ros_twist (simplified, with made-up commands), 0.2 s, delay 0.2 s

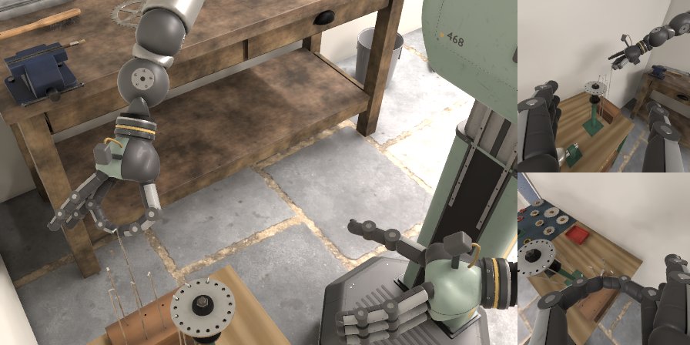R 766 -107 1124, 54 51 -67, 69 -73 0, 0, tips 0 -9 129, 23 91 138, 0 5 131, -23 90 139. L 554 175 1193, 68 -70 -20, -71 -70 3, 126, tips 0 76 145, 23 -74 147, 0 -74 147, -23 -74 147. Base. Camera 867 410 1761, -40 -57 -72, -83 56 1

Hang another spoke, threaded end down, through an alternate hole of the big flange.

right_twist: {linear: {x: 0.001, y: -0.005, z: 0.176}, angular: {x: -0.02, y: 0.01, z: 0.16}}
right_gripper: {position: 0.000}
right_thumb: {thumb_x: 0.000, thumb_y: 0.000, thumb_z: 0.000}
right_index: {index_x: 0.000, index_y: -0.018, index_z: 0.010}
right_middle: {middle_x: 0.000, middle_y: 0.000, middle_z: 0.000}
right_ring: {ring_x: 0.000, ring_y: -0.020, ring_z: 0.010}
left_twist: {linear: {x: 0.000, y: 0.000, z: 0.000}, angular: {x: 0.00, y: 0.00, z: 0.00}}
left_gripper: {position: 0.126}
left_thumb: {thumb_x: 0.000, thumb_y: 0.000, thumb_z: 0.000}
left_index: {index_x: 0.000, index_y: 0.000, index_z: 0.000}
left_middle: {middle_x: 0.000, middle_y: 0.000, middle_z: 0.000}
left_ring: {ring_x: 0.000, ring_y: 0.000, ring_z: 0.000}
cmd_vel: {linear: {x: 0.000, y: 0.000}, angular: {z: 0.00}}
